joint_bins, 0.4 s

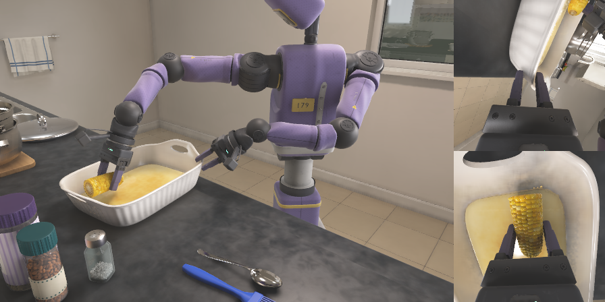R joints 57 100 -78 83 81 -45 -151, 265 -557 969, 30 -34 -89, -63 -77 9, 43. L joints 54 -21 -88 79 -125 41 -95, 177 -319 975, -14 -83 -55, -8 -54 84, 20. Torso joints 414. Camera 1047 -295 1366, -92 5 -38, 5 100 -1

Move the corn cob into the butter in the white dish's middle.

126 138 126 148 120 130 143 140 128 128 128 129 128 128 128 60 128
